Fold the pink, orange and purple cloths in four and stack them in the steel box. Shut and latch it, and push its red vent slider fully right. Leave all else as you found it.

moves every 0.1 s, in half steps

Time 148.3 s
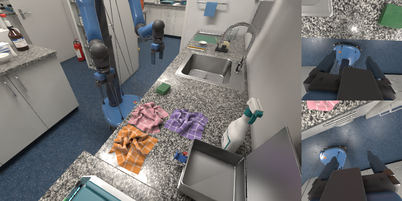C541 R441621406500600500443500418094e412584478 L512614489500600500443500418094e479579558

hold
R509500527499490498500 L496502514498514497500
R521502569496472498495 L493508532495536491495
R529504597496462498500 L490510547494548490500
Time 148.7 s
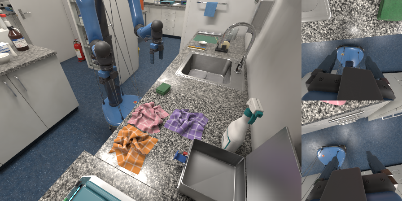C541 R444622416501600498455499411089e411586484 L511615493504600497429501429089e477581562

R528502604496460498500 L489510553498552492497
R528502604496458498497 L490510550500552496500
R531506600496458498495 L489512545502552496500
R531508597496460498500 L489512545502552496500
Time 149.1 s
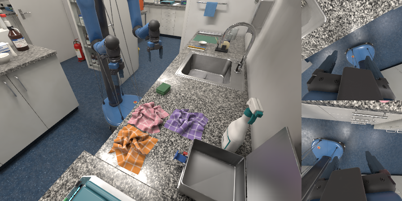C541 R451622439504600495485496401084e405590501 L508617504506600495407504462086e472586573

R531506597500460500500 L491512544502552496495
R531504600501460502500 L490512547505552497500
R531504600501460502495 L489512548505552497500
R531504600501460502500 L490512547503552498500
